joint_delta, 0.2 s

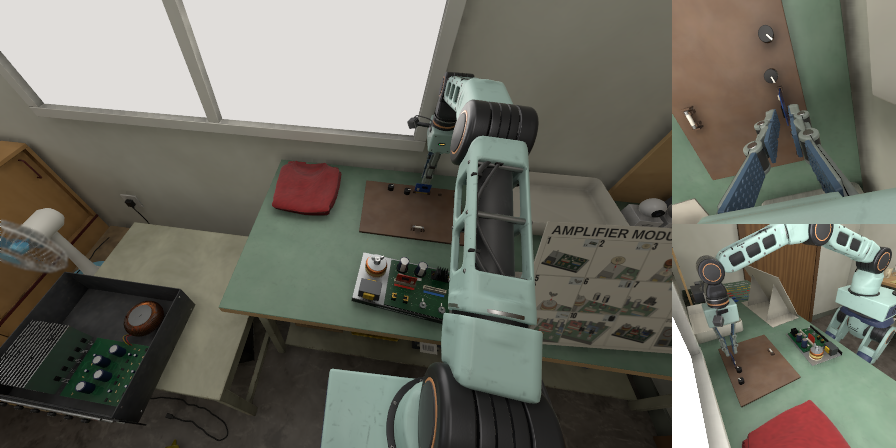R joints 6 66 2 44 -2 70 88, 710 -68 88, 0 0 -100, 100 -6 0, 16. Torso joints 366. Base. Camera -5 143 697, 62 7 -78, 11 -99 0

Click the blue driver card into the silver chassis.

R500509499504501487500500 B500500500
